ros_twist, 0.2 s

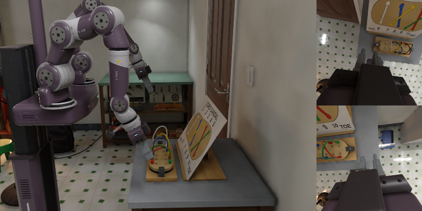R 394 -253 972, 43 6 -90, 10 -99 -1, 24. L 393 225 1109, 42 -1 -91, -2 -100 0, 24. Base. Camera 428 -1221 1433, 0 96 -27, 100 -1 -1

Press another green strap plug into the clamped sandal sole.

right_twist: {linear: {x: -0.014, y: -0.006, z: 0.006}, angular: {x: -0.03, y: 0.04, z: -0.36}}
right_gripper: {position: 0.024}
left_twist: {linear: {x: 0.009, y: 0.064, z: 0.046}, angular: {x: 0.00, y: 0.00, z: 0.00}}
left_gripper: {position: 0.024}
cmd_vel: {linear: {x: 0.000, y: 0.000}, angular: {z: 0.00}}
